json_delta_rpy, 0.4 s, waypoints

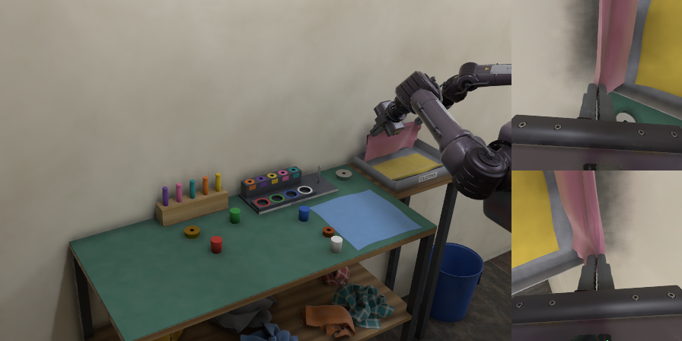R 732 -222 139, 62 3 -79, 79 4 62, 3. L 721 -11 140, 61 3 -79, -79 -4 -61, 2. Base. Camera -758 1285 1038, 76 -43 -49, -47 -88 4

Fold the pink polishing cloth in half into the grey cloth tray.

{"right": {"position": {"x": 0.3, "y": 1.1, "z": 0.8}, "grip": 0.01}, "left": {"position": {"x": -0.3, "y": 1.6, "z": 0.0}, "rotation": {"roll": 0.0, "pitch": -0.1, "yaw": 0.0}, "grip": 0.01}, "base": {"forward": 0.0, "left": 0.1, "turn_left": 0.0}}
